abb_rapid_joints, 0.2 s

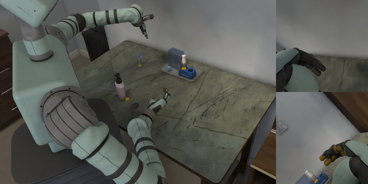R joints 29 33 -74 112 100 52 -2, 381 51 208, 28 96 5, 96 -28 1, 43, tips -22 21 90, 18 76 105, 4 77 105. L joints 41 72 -37 90 72 -101 138, 535 502 239, 24 -7 -97, -22 -97 1, 49, tips 13 -8 105, 17 -70 105, 3 -70 105. Torso joints 303. Base. Camera 88 -700 887, 21 74 -64, 92 -38 -14
T_ROB_R: MoveAbsJ [29.3,32.9,-74.3,111.5,99.8,51.8,-2.5], vmax, fine, tool0;
T_ROB_R: g_MoveTo 42.7;
T_ROB_R: Set_thumb [-21.9,21.2,89.8];
T_ROB_R: Set_index [17.6,76.4,104.8];
T_ROB_R: Set_middle [3.7,76.6,105.0];
T_ROB_L: MoveAbsJ [41.4,72.2,-36.5,90.0,71.6,-100.9,137.6], vmax, fine, tool0;
T_ROB_L: g_MoveTo 48.9;
T_ROB_L: Set_thumb [12.8,-8.5,104.6];
T_ROB_L: Set_index [17.4,-70.0,105.2];
T_ROB_L: Set_middle [3.5,-70.0,105.0];
Set_torso [303.0];
Set_base [0.0,0.0,0.0];

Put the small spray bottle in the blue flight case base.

T_ROB_R: MoveAbsJ [29.3,32.9,-74.3,111.5,99.7,51.8,-2.3], vmax, fine, tool0;
T_ROB_R: g_MoveTo 42.1;
T_ROB_R: Set_thumb [-22.2,20.8,89.6];
T_ROB_R: Set_index [17.7,76.4,104.8];
T_ROB_R: Set_middle [3.7,76.7,104.9];
T_ROB_L: MoveAbsJ [41.5,76.1,-36.8,90.5,77.7,-107.4,144.8], vmax, fine, tool0;
T_ROB_L: g_MoveTo 49.0;
T_ROB_L: Set_thumb [12.4,-8.8,104.7];
T_ROB_L: Set_index [17.3,-70.1,105.2];
T_ROB_L: Set_middle [3.5,-69.7,105.0];
